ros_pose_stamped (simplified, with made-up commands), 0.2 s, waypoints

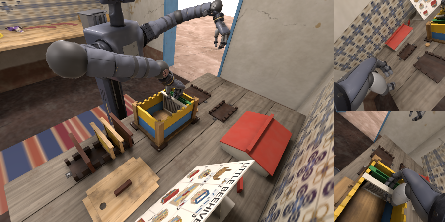R 427 -88 152, 1 -2 -100, 36 93 -1, 19, tips 14 29 124, 24 63 125, 6 64 124, -10 43 56, -22 41 51. L 520 380 298, 0 0 -100, -82 57 0, 21, tips 15 -29 124, 23 -65 125, 7 -65 125, -10 -40 66, -21 -39 59. Base. Camera 667 -678 635, -31 67 -67, 89 45 4
right_pose: {position: {x: 0.4275, y: -0.0883, z: 0.1523}, orientation: {x: 0.181, y: 0.983, z: -0.008, w: 0.006}}
right_gripper: {position: 0.0191}
right_thumb: {thumb_x: 0.0143, thumb_y: 0.0294, thumb_z: 0.1241}
right_index: {index_x: 0.0242, index_y: 0.0631, index_z: 0.1254}
right_middle: {middle_x: 0.0057, middle_y: 0.0638, middle_z: 0.1238}
right_ring: {ring_x: -0.0099, ring_y: 0.0431, ring_z: 0.0555}
right_little: {little_x: -0.0216, little_y: 0.0414, little_z: 0.0507}
left_pose: {position: {x: 0.5205, y: 0.3796, z: 0.2978}, orientation: {x: -0.461, y: 0.887, z: -0.002, w: 0.002}}
left_gripper: {position: 0.0213}
left_thumb: {thumb_x: 0.0149, thumb_y: -0.0287, thumb_z: 0.1241}
left_index: {index_x: 0.0233, index_y: -0.0651, index_z: 0.1250}
left_middle: {middle_x: 0.0068, middle_y: -0.0650, middle_z: 0.1249}
left_ring: {ring_x: -0.0096, ring_y: -0.0403, ring_z: 0.0660}
left_little: {little_x: -0.0210, little_y: -0.0393, little_z: 0.0594}
base: {forward: 0.0000, left: 0.0000, turn_left: 0.000}

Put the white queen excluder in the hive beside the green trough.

right_pose: {position: {x: 0.4276, y: -0.0881, z: 0.1526}, orientation: {x: 0.180, y: 0.984, z: -0.009, w: 0.006}}
right_gripper: {position: 0.0207}
right_thumb: {thumb_x: 0.0144, thumb_y: 0.0291, thumb_z: 0.1241}
right_index: {index_x: 0.0242, index_y: 0.0629, index_z: 0.1253}
right_middle: {middle_x: 0.0057, middle_y: 0.0664, middle_z: 0.1250}
right_ring: {ring_x: -0.0103, ring_y: 0.0426, ring_z: 0.0556}
right_little: {little_x: -0.0212, little_y: 0.0413, little_z: 0.0507}
left_pose: {position: {x: 0.5206, y: 0.3798, z: 0.2977}, orientation: {x: -0.461, y: 0.887, z: -0.002, w: 0.002}}
left_thumb: {thumb_x: 0.0150, thumb_y: -0.0289, thumb_z: 0.1241}
left_middle: {middle_x: 0.0067, middle_y: -0.0647, middle_z: 0.1248}
left_ring: {ring_x: -0.0096, ring_y: -0.0403, ring_z: 0.0661}
left_little: {little_x: -0.0208, little_y: -0.0393, little_z: 0.0595}
